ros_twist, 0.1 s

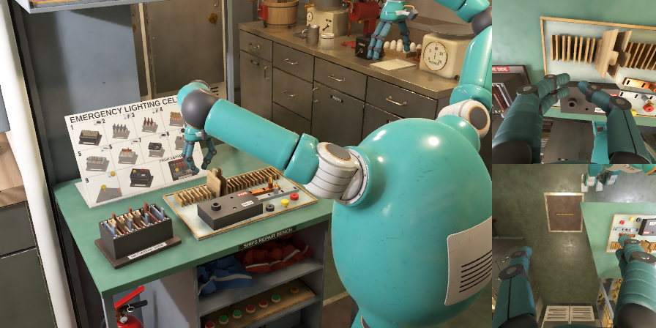R 329 -271 456, 0 0 -100, 0 100 0, 126, tips 0 -75 146, 12 74 147, -12 74 147. L 535 295 141, -1 5 -100, -4 -100 -5, 12, tips 0 15 145, 12 -14 146, -12 -14 147. Base. Camera -717 938 843, 75 -49 -45, -55 -83 -1

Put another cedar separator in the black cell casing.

right_twist: {linear: {x: 0.000, y: 0.000, z: 0.000}, angular: {x: 0.00, y: 0.00, z: 0.00}}
right_gripper: {position: 0.126}
right_thumb: {thumb_x: 0.000, thumb_y: 0.000, thumb_z: 0.000}
right_index: {index_x: 0.000, index_y: 0.000, index_z: 0.000}
right_middle: {middle_x: 0.000, middle_y: 0.000, middle_z: 0.000}
left_twist: {linear: {x: 0.074, y: -0.209, z: -0.006}, angular: {x: -0.03, y: -0.02, z: -0.08}}
left_gripper: {position: 0.012}
left_thumb: {thumb_x: 0.000, thumb_y: 0.000, thumb_z: 0.000}
left_index: {index_x: 0.000, index_y: 0.000, index_z: 0.000}
left_middle: {middle_x: 0.000, middle_y: 0.000, middle_z: 0.000}
cmd_vel: {linear: {x: 0.000, y: 0.000}, angular: {z: 0.00}}
